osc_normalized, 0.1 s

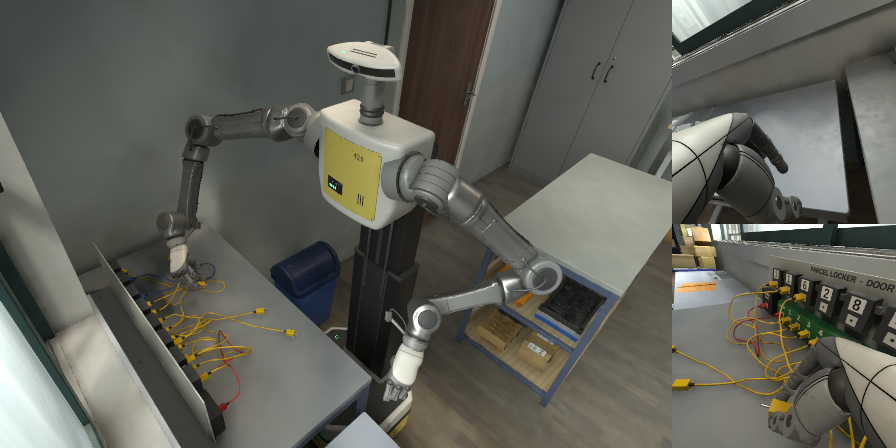R 473 -343 91, -33 38 -87, 75 66 0, 4, tips 16 36 134, 17 64 136, 7 49 67, -11 46 60. L 298 367 118, 8 -15 -99, -87 -50 1, 18, tips 15 -27 135, 16 -75 135, 7 -47 80, -11 -43 71. Base. Camera 859 690 1146, -56 -56 -61, -73 68 4

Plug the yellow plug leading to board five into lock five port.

[0.021, -0.034, 0.020, -0.001, 0.003, -0.109, 1.00, 0.003, 0.019, -0.012, 0.007, -0.019, -0.013, 0.000, 0.000, 0.000, 0.000, 0.000, 0.000, 0.000, 0.000, 0.000, 0.000, 0.000, 0.000, 0.66, 0.000, 0.000, 0.000, 0.000, 0.000, 0.000, 0.000, 0.000, 0.000, 0.000, 0.000, 0.000, 0.000, 0.000, 0.000]
